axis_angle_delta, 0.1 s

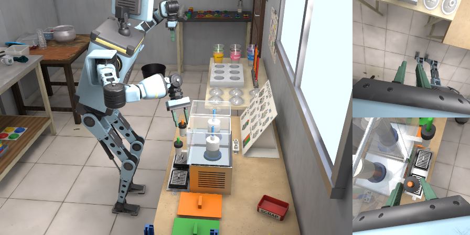R 479 -456 234, 25 -45 -86, -88 -48 -1, 47. L 334 318 419, 0 0 -100, 0 -100 0, 25. Base. Camera 666 -1913 1109, -13 86 -50, 99 13 -3

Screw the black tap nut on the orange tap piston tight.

right position: -0.1 0.0 0.0; rotation: 0.14 -0.04 0.99 0.8; gripper: 5.4
left position: -0.1 0.0 0.0
base: 0.0 0.0 0.0
